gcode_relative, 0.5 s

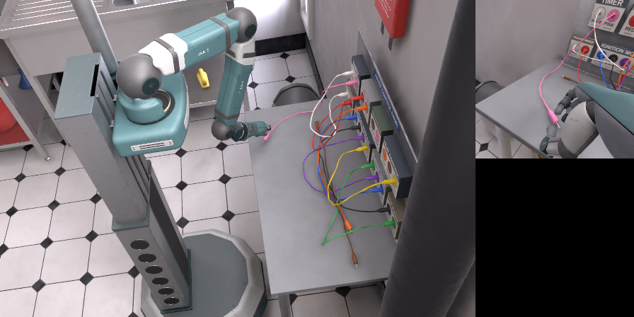R 335 240 42, -3 46 -89, 100 8 1, 13, tips 17 27 106, 18 67 107, 6 43 75. Camera 326 -975 1359, -4 64 -76, 99 -9 -13

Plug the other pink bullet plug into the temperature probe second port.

G91 G1 X1.0 Y-3.2 Z-2.2 A1.3 B0.5 C-1.6 S12.8
